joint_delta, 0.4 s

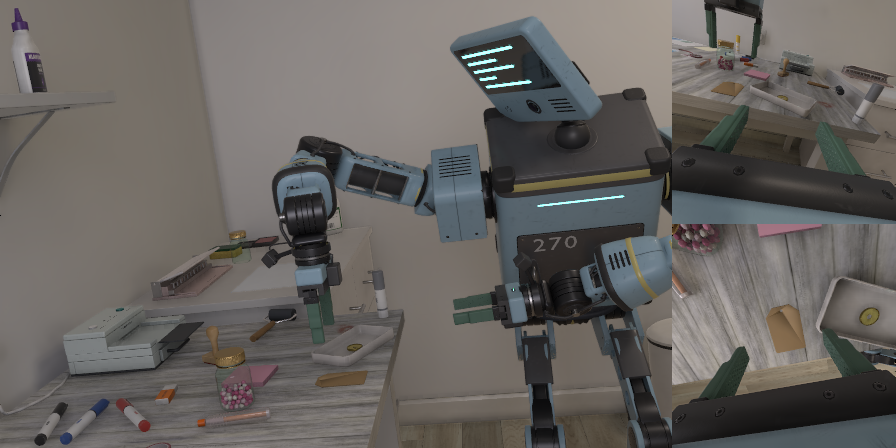R joints 2 120 22 91 115 -76 -79, 504 -502 102, 0 0 -100, -100 -1 0, 91. L joints 118 0 -112 104 127 23 134, 360 -264 64, 1 -100 -7, -100 -1 0, 83. Torso joints 280. Camera 1734 -207 494, -97 -19 -16, -17 97 -14

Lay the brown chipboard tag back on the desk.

done
